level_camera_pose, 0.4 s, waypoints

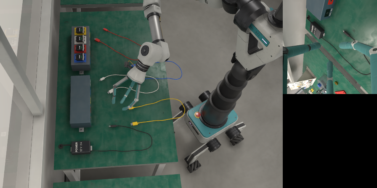R -20 1371 631, -44 72 -54, 87 48 -8, 50, tips 0 -31 200, 27 16 199, -27 16 199. Base. Camera 1544, 5 89 45, 100 -6 0
R495843408456572446587548492050t500500500i500500500m500500500 B500500500

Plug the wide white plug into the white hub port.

R491859453467594497594533509051i501500500m499500500
